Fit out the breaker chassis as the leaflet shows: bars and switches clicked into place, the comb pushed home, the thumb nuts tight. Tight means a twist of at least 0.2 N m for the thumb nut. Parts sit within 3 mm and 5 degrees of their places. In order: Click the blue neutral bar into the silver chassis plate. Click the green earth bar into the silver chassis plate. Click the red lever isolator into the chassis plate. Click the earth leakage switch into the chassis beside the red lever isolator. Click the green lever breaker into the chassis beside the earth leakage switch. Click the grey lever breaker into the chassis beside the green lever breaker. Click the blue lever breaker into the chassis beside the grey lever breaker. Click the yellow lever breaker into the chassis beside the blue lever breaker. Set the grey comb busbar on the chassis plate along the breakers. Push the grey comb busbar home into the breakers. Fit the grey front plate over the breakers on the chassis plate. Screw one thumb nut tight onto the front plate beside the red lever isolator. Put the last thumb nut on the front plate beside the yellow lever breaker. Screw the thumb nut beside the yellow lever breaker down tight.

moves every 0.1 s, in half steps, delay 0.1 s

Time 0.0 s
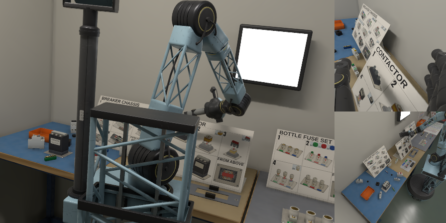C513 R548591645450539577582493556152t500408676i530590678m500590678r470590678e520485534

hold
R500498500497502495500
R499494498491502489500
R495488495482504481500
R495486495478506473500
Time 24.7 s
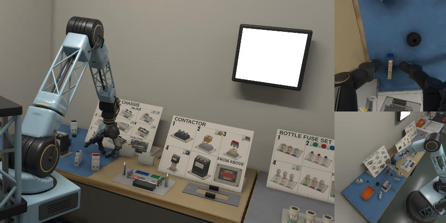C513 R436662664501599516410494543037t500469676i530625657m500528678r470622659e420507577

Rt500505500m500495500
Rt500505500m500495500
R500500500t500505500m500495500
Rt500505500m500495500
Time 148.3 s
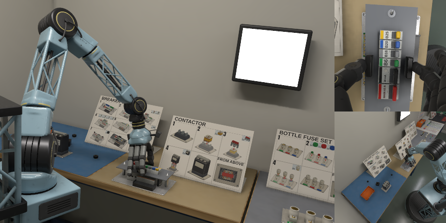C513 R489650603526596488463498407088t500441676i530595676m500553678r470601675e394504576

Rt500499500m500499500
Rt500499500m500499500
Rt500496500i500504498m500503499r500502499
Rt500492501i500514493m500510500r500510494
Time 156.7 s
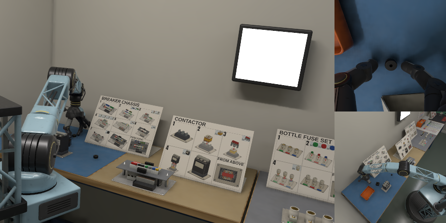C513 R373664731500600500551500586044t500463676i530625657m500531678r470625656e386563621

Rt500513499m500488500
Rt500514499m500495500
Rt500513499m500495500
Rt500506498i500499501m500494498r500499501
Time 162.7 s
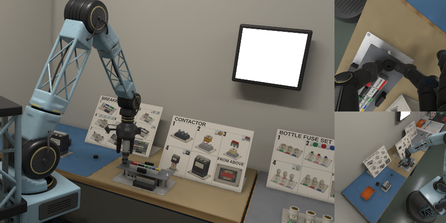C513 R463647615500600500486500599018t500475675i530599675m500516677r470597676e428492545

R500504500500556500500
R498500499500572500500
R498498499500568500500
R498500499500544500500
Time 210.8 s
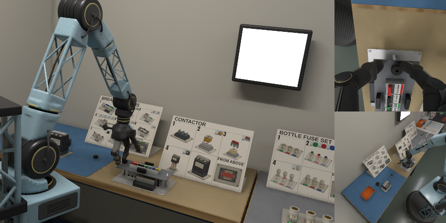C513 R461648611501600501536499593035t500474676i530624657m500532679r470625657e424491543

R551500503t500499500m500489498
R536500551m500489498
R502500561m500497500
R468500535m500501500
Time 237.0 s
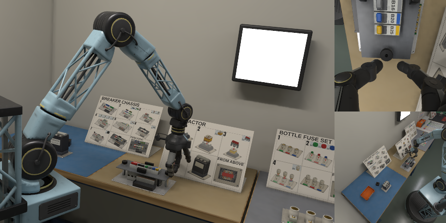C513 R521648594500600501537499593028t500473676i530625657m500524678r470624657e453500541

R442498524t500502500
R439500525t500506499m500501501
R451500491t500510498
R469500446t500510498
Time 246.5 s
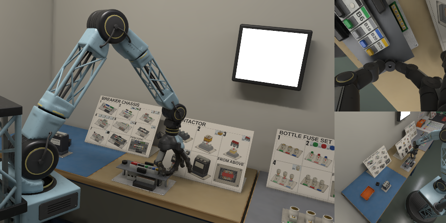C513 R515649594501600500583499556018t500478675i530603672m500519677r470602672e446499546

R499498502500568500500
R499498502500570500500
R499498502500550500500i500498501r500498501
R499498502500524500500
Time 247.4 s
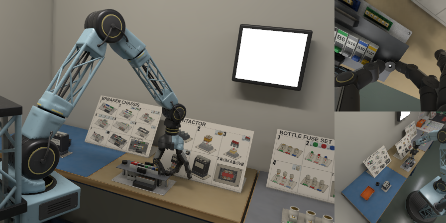C513 R515650594501600500599499510018t500478675i530595676m500519677r470595676e443500551

R505482497i500501500m500501500
R507472496t500500499
R507462498t500501499
R502444499t500498500i500507496m500504500r500507497
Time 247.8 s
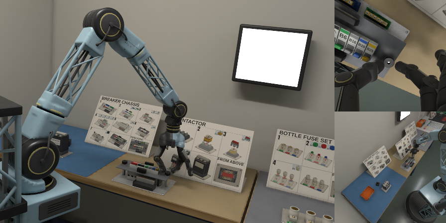C513 R516645594501600500600499509021t500476675i530596676m500520677r470595676e442499549

R498424501t500493501i500515491m500508501r500517491
R494412500t500489501i500517490m500512501r500520488
R493412502t500486501i500516489m500513501r500520486
R497424503t500486501i500515489m500513501r500513490
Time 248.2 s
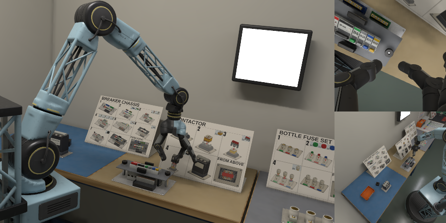C513 R515630594501600500600499509036t500470675i530611668m500529678r470611668e436494544

R498438501i500511491m500510500r500510492
R498456499i500508494r500506495
R498468501t500497500
R498484499i500502498
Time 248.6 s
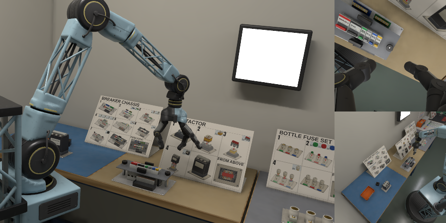C513 R515619594501600500600499509057t500459676i530623659m500539678r470623659e431491539

R500496500r500501499
hold
R500500500
hold
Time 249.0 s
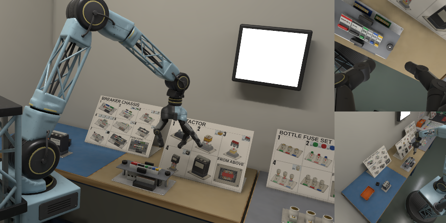C513 R515617594501600500600499509060t500458676i530624657m500540678r470624657e430491538

hold
hold
hold
hold
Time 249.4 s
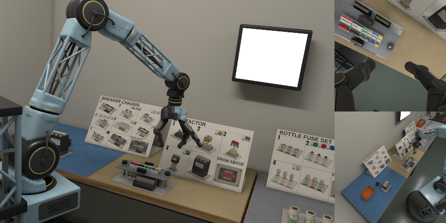C513 R515617594501600500600499509060t500458676i530625657m500540678r470624657e430491538

hold
hold
hold
hold
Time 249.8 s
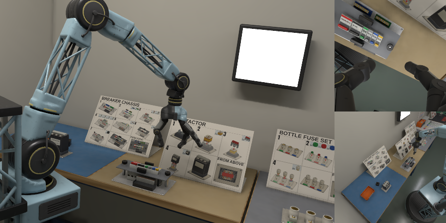C513 R515617594501600500600499509060t500458676i530625657m500540678r470624657e430491538

done
